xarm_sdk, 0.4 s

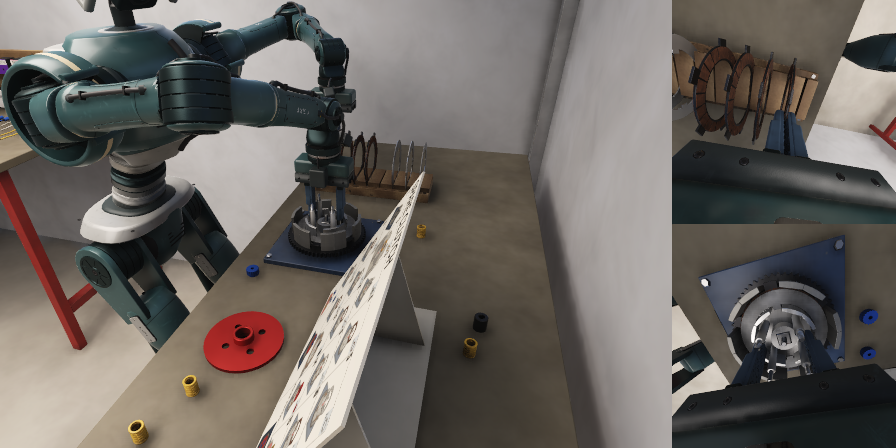R 421 0 79, 0 -1 -100, 100 0 0, 51. L 349 287 137, 0 1 -100, -100 0 0, 3. Base. Camera 689 -748 531, -27 81 -52, 95 30 -3
right.set_servo_cartesian([421.0, -0.1, 78.6, -180.0, 0.5, 89.9])
right.set_gripper_position(392)
left.set_servo_cartesian([348.6, 286.7, 136.6, 179.8, 0.3, -89.7])
left.set_gripper_position(26)
base.move(0.0, 0.0, 0.0)

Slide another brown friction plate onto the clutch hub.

right.set_servo_cartesian([421.1, 1.4, 124.5, -179.1, -2.9, 88.4])
left.set_servo_cartesian([348.2, 272.2, 145.6, 179.8, 6.9, -89.6])
left.set_gripper_position(3)
base.move(0.1, 0.0, 0.0)
